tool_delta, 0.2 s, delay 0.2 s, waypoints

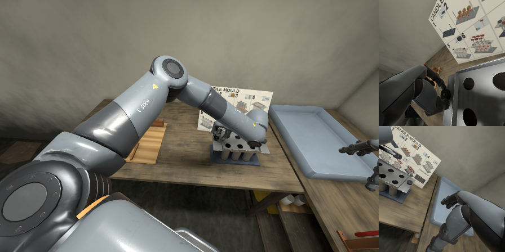R 504 350 183, 1 100 -1, 32 1 95, 96, tips 17 -13 122, 29 106 123, 6 107 125, -18 107 121. L 138 492 418, -33 94 -11, 57 10 -81, 12, tips 16 -26 123, 25 -64 124, 6 -45 63, -14 -42 57. Base. Head 27 45. Camera 647, 0 70 71, 100 0 0

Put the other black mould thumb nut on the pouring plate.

R500500499t500500500i500500500m500489499r501495501 L500500500500500500488t503486496i499513496m500501501r500500500 B500500499
